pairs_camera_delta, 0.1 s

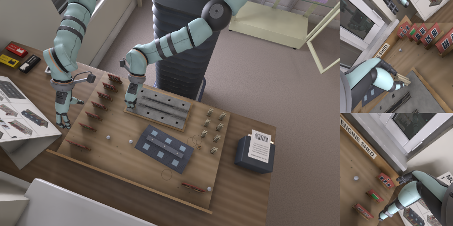R -340 4 647, -4 40 92, -33 86 -39, 81, tips 13 -10 103, 18 89 104, 3 90 105. L -152 -37 761, -1 46 89, 29 -85 44, 5, tips 12 -28 105, 13 -53 105, 6 -38 53. Base. Camera 758, 4 -40 -92

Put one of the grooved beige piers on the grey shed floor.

R: position x=+0 y=+0 z=+0 thumb thumb_x=+0 thumb_y=+0 thumb_z=+0 index index_x=+0 index_y=+0 index_z=+0 | L: position x=-1 y=-1 z=-3 grip=+4 thumb thumb_x=+0 thumb_y=+3 thumb_z=+0 index index_x=+0 index_y=-2 index_z=+0 middle middle_x=+0 middle_y=+0 middle_z=+1 | base forward=+0 left=+0 turn_left=+0.0
